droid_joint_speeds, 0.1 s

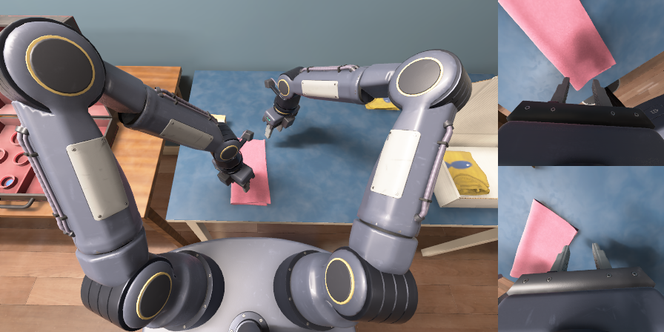R joints 4 54 22 84 -40 50 -1, 551 -88 85, 5 15 -99, 61 -79 -8, 44. L joints -17 40 10 121 -37 29 20, 349 28 85, 0 -15 -99, -63 -77 12, 44. Torso joints 521. Base. Head 0 60. Camera 40 0 737, 49 0 -87, 0 -100 0

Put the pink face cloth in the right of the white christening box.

[0.11, -0.04, 0.13, 0.18, -0.08, -0.06, -0.49, 0.60, 0.43, -0.01, 0.20, -0.07, -0.12, 0.04, -0.78, 0.60, 0.000, 0.000, 0.000, 0.00, 0.00, 0.00]
